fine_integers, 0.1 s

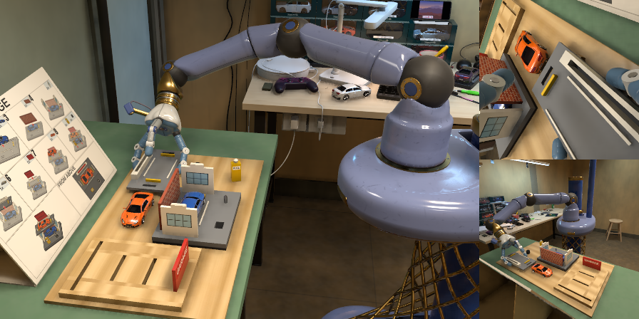R 623 -168 49, 26 77 -58, -18 -55 -81, 103, tips 0 -58 147, 52 30 147, -52 31 146. Base. Camera 610 977 684, -14 -86 -49, -99 16 0
62266,-16840,4946,-21678,3488,-1858,10251,0,-5781,14688,5175,3015,14657,-5171,3057,14644,0,0,0

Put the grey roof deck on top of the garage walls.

62248,-16815,6591,-21681,3490,-1856,9920,0,-5758,14668,4873,3009,14658,-4886,3049,14646,-5,-11,0
